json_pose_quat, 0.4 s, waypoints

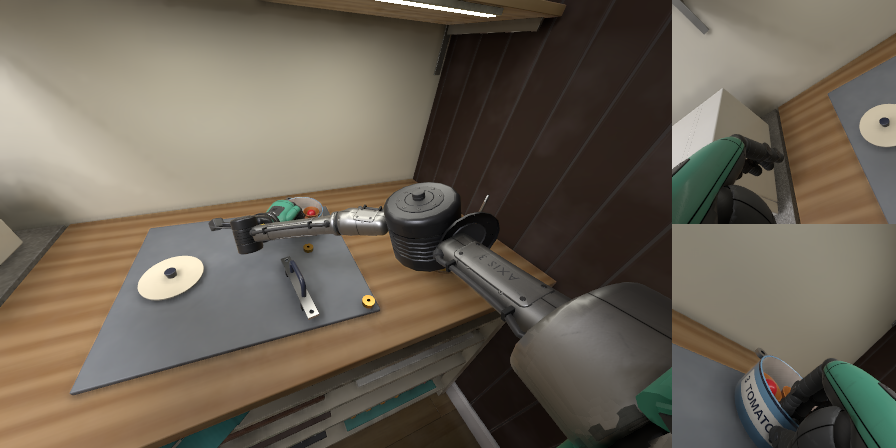R 703 -127 47, 38 -37 -85, 71 -47 52, 0, tips 16 42 123, 20 55 125, 5 52 125, -12 56 121, -28 51 109. L 418 331 313, 0 0 -100, -98 -17 0, 96, tips 15 12 123, 21 -106 124, 4 -106 125, -13 -107 122, -28 -104 102. Base. Camera 150 -33 460, 74 -32 -59, -36 -93 5
{"right": {"position": [0.703, -0.127, 0.047], "rotation": [0.263, 0.854, 0.440, 0.087], "gripper": 0.000, "thumb": [0.016, 0.042, 0.123], "index": [0.020, 0.055, 0.125], "middle": [0.005, 0.052, 0.125], "ring": [-0.012, 0.056, 0.121], "little": [-0.028, 0.051, 0.109]}, "left": {"position": [0.418, 0.331, 0.313], "rotation": [0.001, -0.766, 0.643, 0.001], "gripper": 0.096, "thumb": [0.015, 0.012, 0.123], "index": [0.021, -0.106, 0.124], "middle": [0.004, -0.106, 0.125], "ring": [-0.013, -0.107, 0.122], "little": [-0.028, -0.104, 0.102]}, "base": [0.000, 0.000, 0.000]}

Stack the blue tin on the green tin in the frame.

{"right": {"position": [0.704, -0.127, 0.056], "rotation": [0.261, 0.855, 0.440, 0.086], "thumb": [0.020, 0.077, 0.102], "index": [0.020, 0.035, 0.115], "middle": [0.005, 0.042, 0.119], "ring": [-0.012, 0.052, 0.119], "little": [-0.028, 0.052, 0.109]}, "left": {"rotation": [0.002, -0.762, 0.647, -0.001]}}
